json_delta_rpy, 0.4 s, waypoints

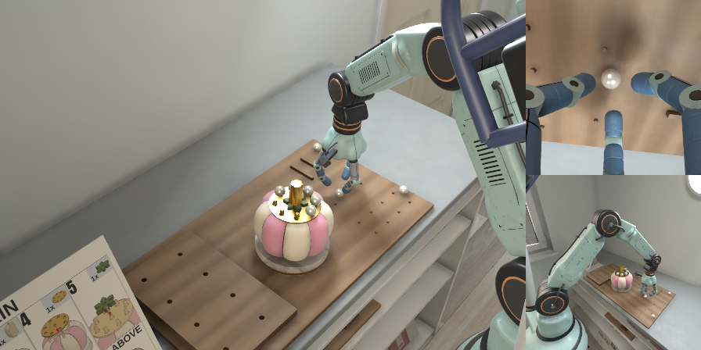R 469 -174 57, -1 0 -100, 93 -38 -1, 37, tips 0 -26 146, 23 13 146, -23 13 147. Base. Camera -87 742 970, 50 -58 -65, -75 -67 2

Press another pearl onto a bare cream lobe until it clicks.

{"arm": {"position": {"x": -0.5, "y": 0.4, "z": -6.2}, "rotation": {"roll": 0.0, "pitch": -0.4, "yaw": -0.2}, "thumb": {"thumb_x": 0.0, "thumb_y": -0.1, "thumb_z": 0.0}, "index": {"index_x": -0.6, "index_y": -0.1, "index_z": 0.4}, "middle": {"middle_x": 0.3, "middle_y": -0.1, "middle_z": -0.2}}}
